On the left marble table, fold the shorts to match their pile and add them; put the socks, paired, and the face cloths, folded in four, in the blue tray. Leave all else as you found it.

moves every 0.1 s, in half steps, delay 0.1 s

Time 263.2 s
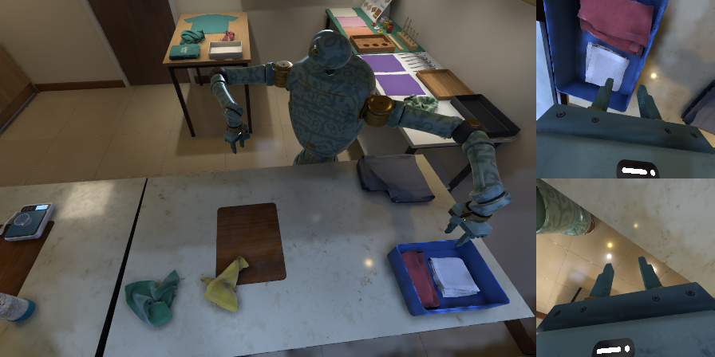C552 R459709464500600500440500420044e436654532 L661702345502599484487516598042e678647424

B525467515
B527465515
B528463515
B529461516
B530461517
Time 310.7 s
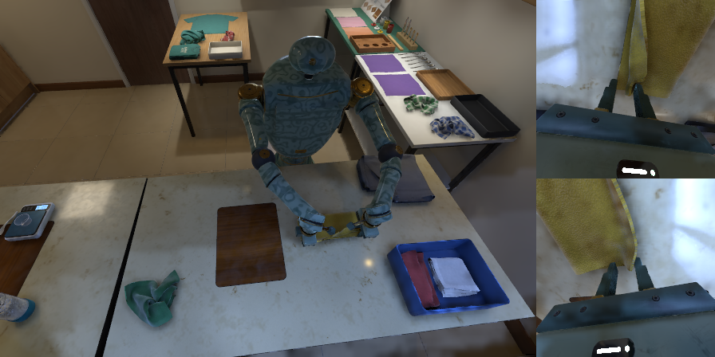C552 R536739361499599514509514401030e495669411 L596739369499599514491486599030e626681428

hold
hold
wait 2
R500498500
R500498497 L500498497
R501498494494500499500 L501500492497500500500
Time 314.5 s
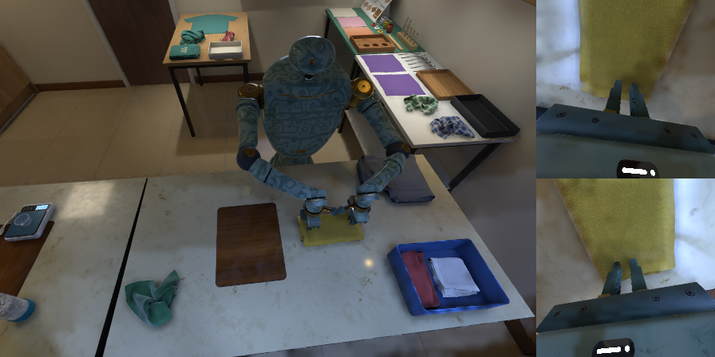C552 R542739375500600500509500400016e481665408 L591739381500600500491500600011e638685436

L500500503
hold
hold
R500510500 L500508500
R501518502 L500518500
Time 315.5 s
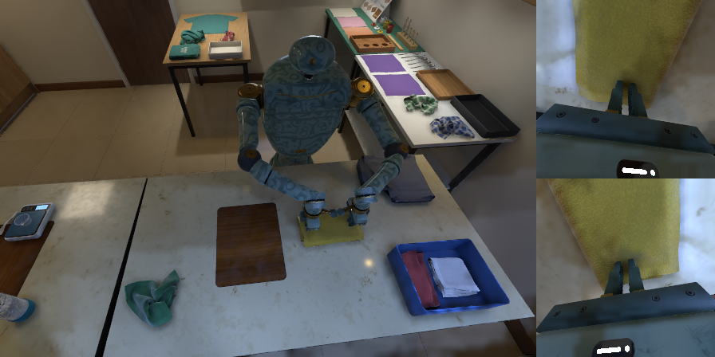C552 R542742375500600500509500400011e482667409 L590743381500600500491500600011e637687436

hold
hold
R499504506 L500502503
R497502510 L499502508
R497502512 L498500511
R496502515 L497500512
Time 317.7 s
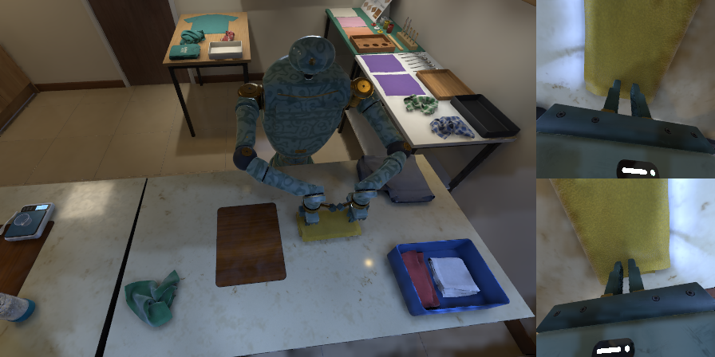C552 R541737377500600502509502400011e480664408 L591738383500600502491498600027e639684436

R498492437506500501520 L523490448507500500504
R497500435506500501500 L522500446508498501500
R497508442506498501500 L520506450508498501500
R496514455506498501500 L514514462506498501500
R498516471504498502500 L509516476503498500500
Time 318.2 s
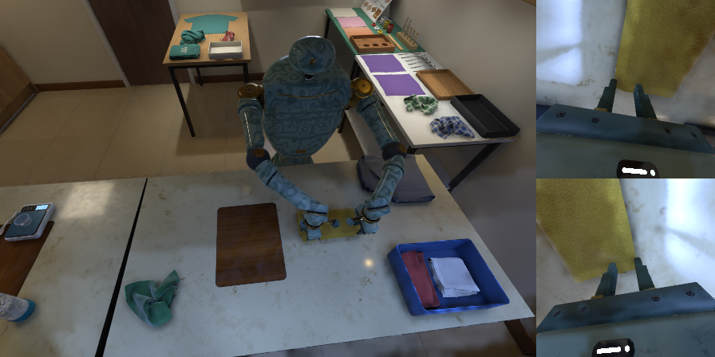C552 R540738362500600509510509401031e494668410 L596738370499599510490490599031e629681429

R499510486 L504512489
hold
L500500500499500498500
R500500500
hold
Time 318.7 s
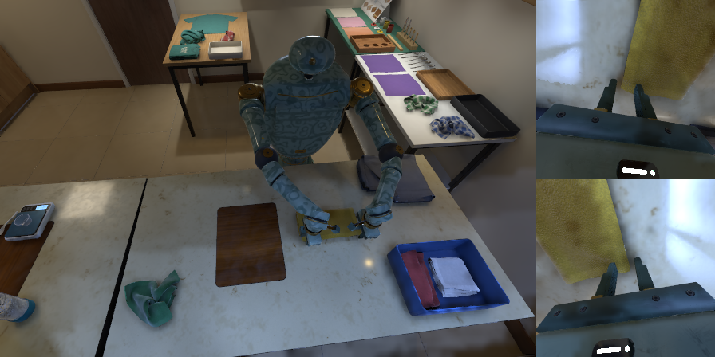C552 R540739360499600509510509401031e498669411 L597740368499599510489489599031e627681428

hold
R500510503 L498510501
R498522501 L498520501
R500522500 L498520501
R501512502499500498495 L501512502500500500495
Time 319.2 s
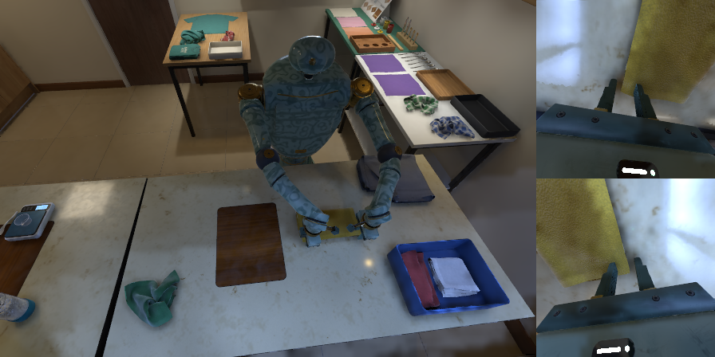C552 R540743360499600509510509401031e500671412 L597743368499599511489489599031e626682428

R501506504 L501506504
R498504504500500500495 L501502504500500500491
L501502504
R499502506500500500493 L501502504500500500494
L499502506
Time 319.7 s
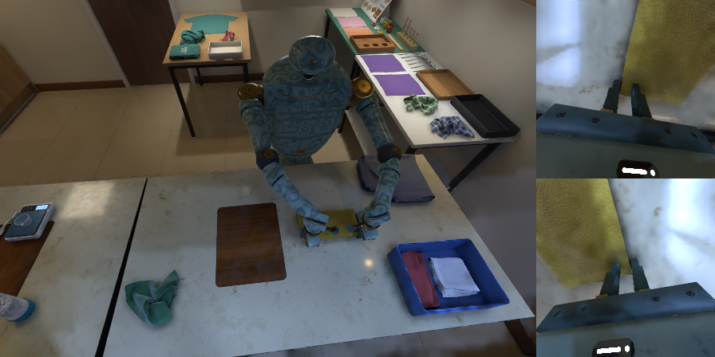C552 R540743360499600509511509401014e499671412 L597744369499599511490489599015e626683429

R499502506500500500495 L499502506500500500495
R499502506 L500502507
R499502506500500500497 L500502507500500500497
R499502506 L499502506
R499502506 L499502506500500500495
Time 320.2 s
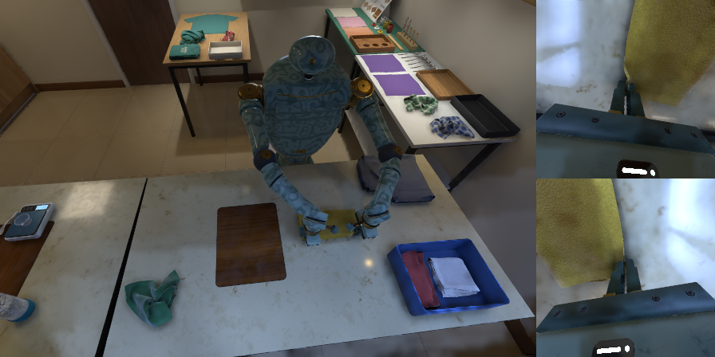C552 R540743362500600509511509401006e497671411 L597744370499599510490489599006e628683429

R499502506 L499502506
R498502507 L500502507
R499502506500500500490
R500502503
hold
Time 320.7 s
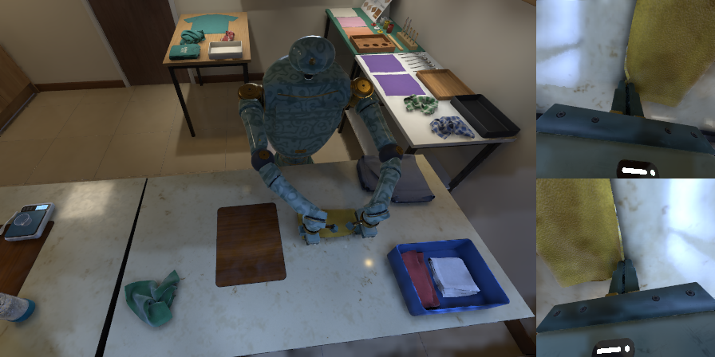C552 R540743363500600509511509401002e495671411 L596744371499599510490490599004e629684430

hold
R498490501498500501500e491486494
R500480503496500501514e481480492
R498480504e478482494
R498486504496500498515
R500494503496500498500
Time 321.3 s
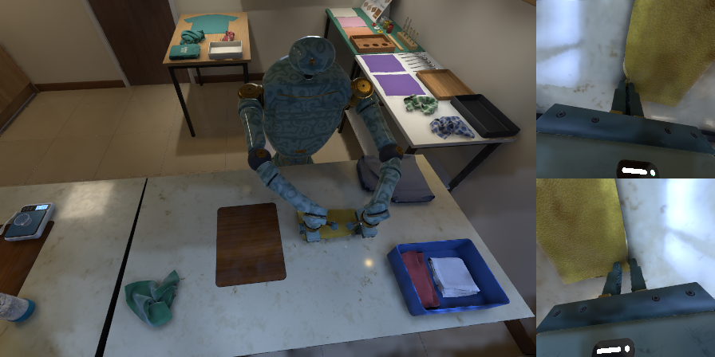C552 R540740363500600506511506401031e491667409 L596744371499599510490490599004e629684430

R498498501496500501500
R498502501
R500504503
R501504502
hold
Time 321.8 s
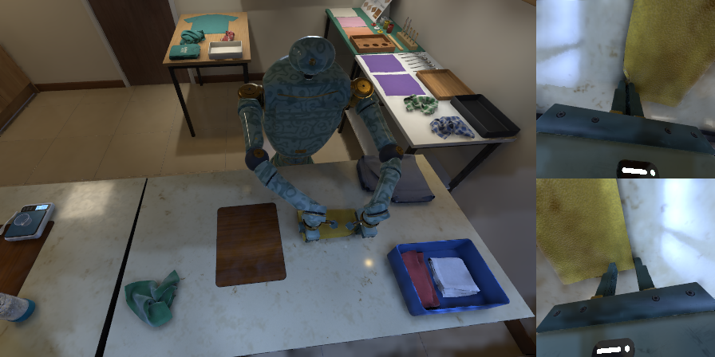C552 R539740363499600504511504401031e490667409 L596744371499599510490490599004e629684430

hold
hold
R500500493
R500502487
R500510490
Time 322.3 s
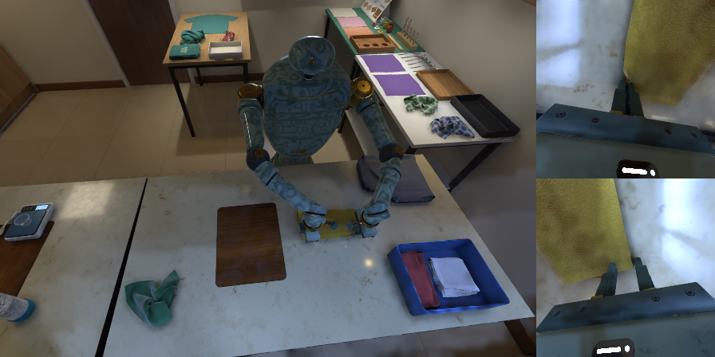C552 R540741362499600504511504401031e490668409 L596744371499599510490490599004e629684430

R500516497
R502514499499500498500
R500510500
hold
hold
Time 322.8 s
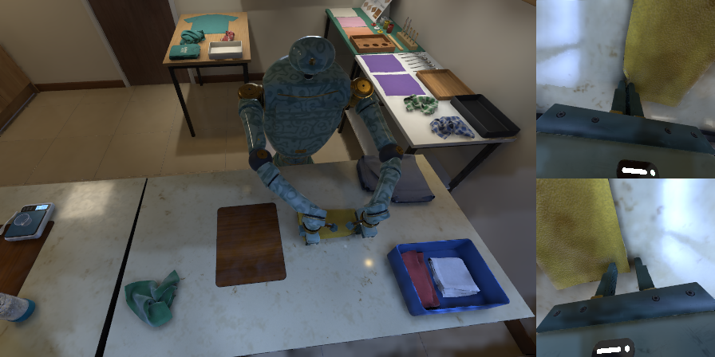C552 R540743361500600504511504401031e493670410 L596744371499599510490490599004e629684430

R498506501500500500495
R498506504500500500490
hold
R498508504498500501493
R499506506
R499506506498500501496
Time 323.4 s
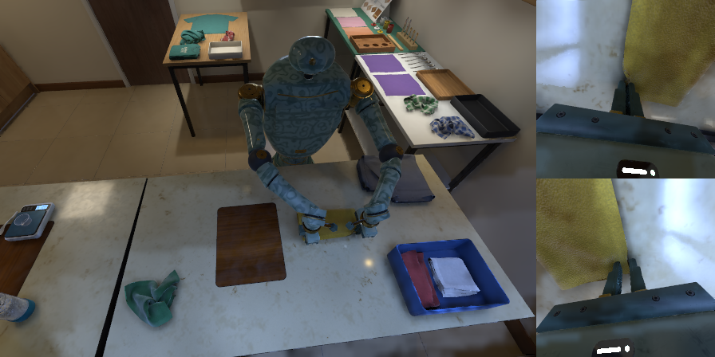C552 R540743362500600504511504401014e492669410 L596744371499599510490490599004e629684430

R498508507
R496508505500500500496
R496508505
R498508504501500502495
R496508505
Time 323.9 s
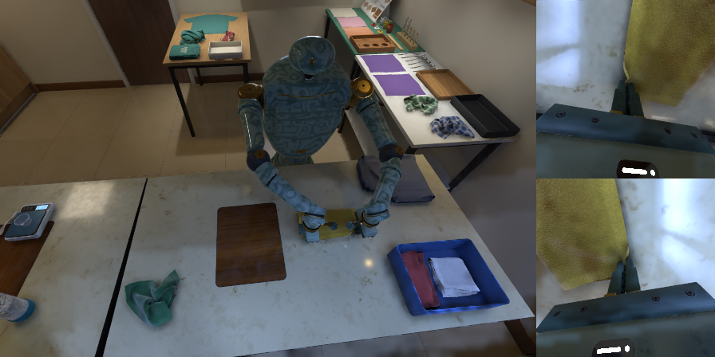C552 R540743363500600504511503401002e491669410 L596744371499599510490490599004e629684430

R496508505
hold
hold
R498508504500500500500
hold
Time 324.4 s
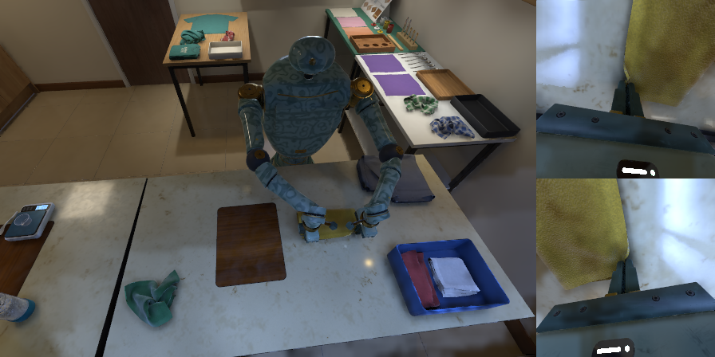C552 R540743363500600504511504401002e490669410 L596744371499599510490490599004e629684430

hold
hold
R498498504501500502500 L500492503499500498500
R498488507 L499482506
R497476510504502502500 L499470508497502500500
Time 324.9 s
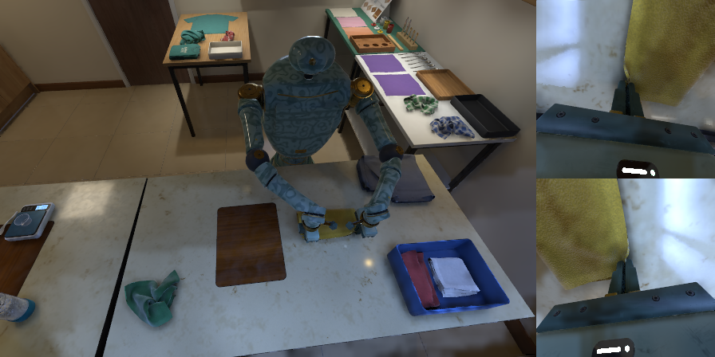C552 R540743364500600504511504401002e490669410 L596743371499599510490490599004e629684430

R495462514506504501500 L500462513494502499500
R497454520502502499500 L499456518493502500500
R497454522497500500500 L498454524493500500500
R496454528496500501500 L496452528494500499500
R495456534494500499500 L497454532494500499500
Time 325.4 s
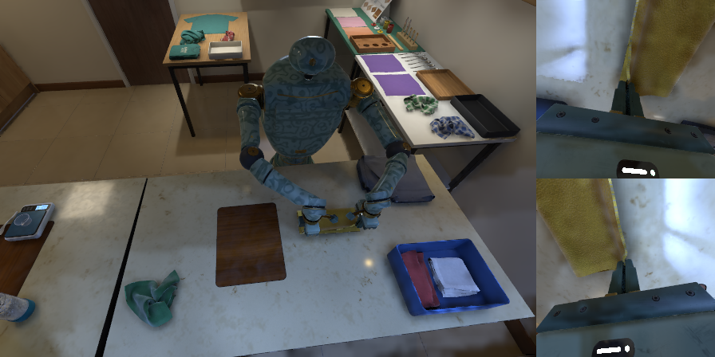C552 R539732368500600504509504401002e482661408 L596732376500600504491496600004e639679433

R493458538493500500500 L496458535494500499500
R493462540493500500500e469462498 L496462538494500499500
R494464542494500499500 L496464541494500499500
R495464544494500499500 L495464544494500499500
R495468546494500499500 L495468546494500499500e528490517
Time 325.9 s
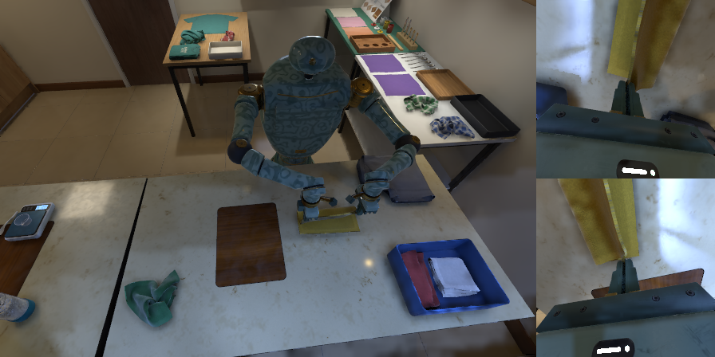C552 R538722379500600497509497400002e472652408 L595722385500600497491503600004e647674437

R493474548494500499500 L493474548494500499500
R493486550494500499500 L494486549494500499500
R493494550494500499500 L494496549494500499500
R494504552 L494504552494500499500
R494510552497500500500 L494510552
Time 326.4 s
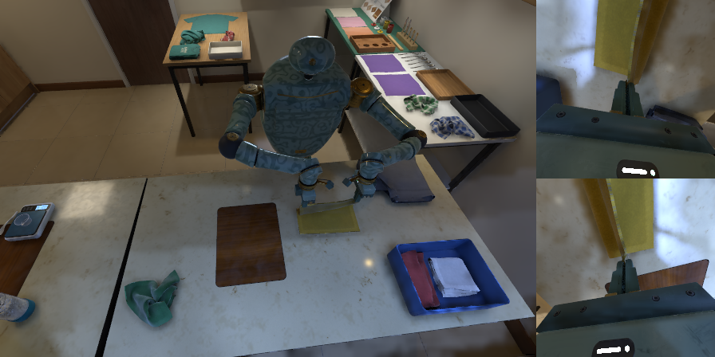C552 R536717392501600491509491401002e467648409 L593717398501600491491509599003e654673442

R495514546497500500500 L496516545497500500500
R494516539 L496518535
R497518530 L498518527
R497516520 L499516518
R500510510 L500510510
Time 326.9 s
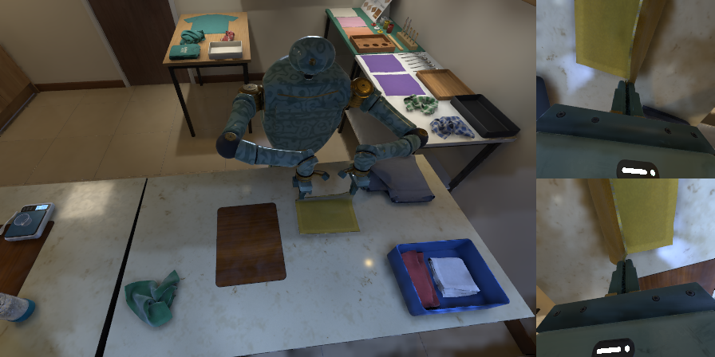C552 R535721402501600490509490401002e465649409 L592722408501599490491510599003e656676446

L500502503
hold
R498498501498500501500
hold
hold
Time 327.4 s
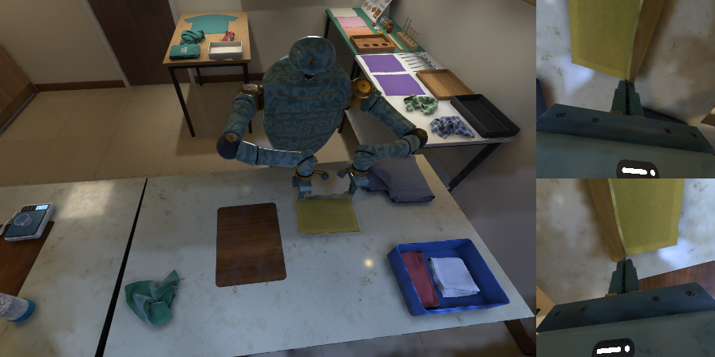C552 R535722403501599490509490401002e466649409 L592722409501599490491510599003e656676446

R500500500
hold
R499500496 L500500497
R500498490503500500500 L501498492502500499500
R500496480 L503496480504500499500
R501496472506500501500 L504496472506500501500
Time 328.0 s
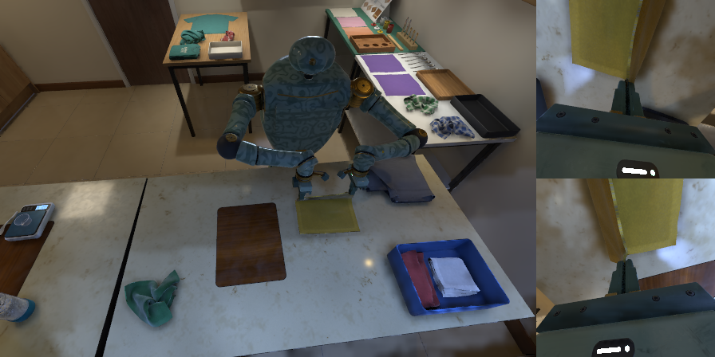C552 R535722401501600491509491401002e466649409 L593722407501600491491509599003e655676445

R499498466508500501500 L505498466507500502500
R501498462508500501500 L505498464508500501500
R502502459508502501500 L506500461510500500500
R500506460508502501500 L506504461510500500500
R501512462511500502500 L505510464510500500500
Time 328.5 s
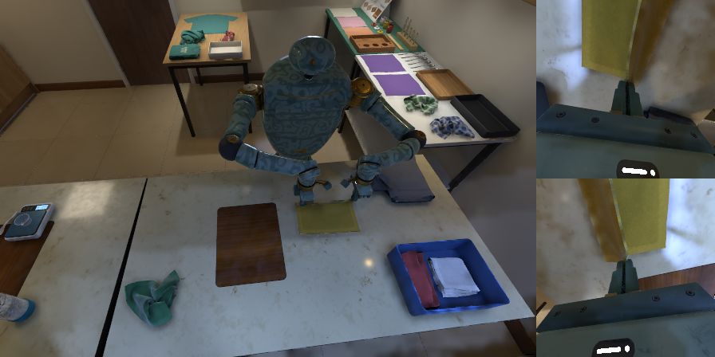C552 R536722392500600498509498400002e468651408 L594722399500600499491501600004e652675441

R502518463511500502500 L505518464510500500500e472514483
R501524464511500502500 L506524465510500500500
R499526466510500503500 L505526466510498500500
R500528467510500503500 L506526468510498500500
R500528467511500502500 L507528470513500500500
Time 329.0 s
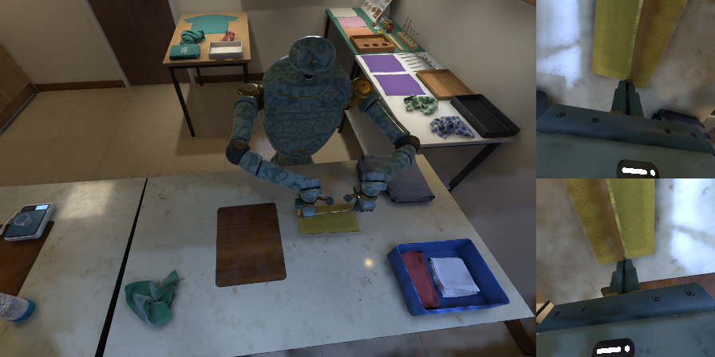C552 R536728381499599510509510401002e476658408 L595728388499600510491490599004e643678435

R502530469511500502500 L507530470513500500500
R500530470510500503500 L506532471510500500500
R499532476510500503500 L505532476510500500500
R498530481510500503500 L504530482509500498500
R499526486507500502500 L505526486507500500500
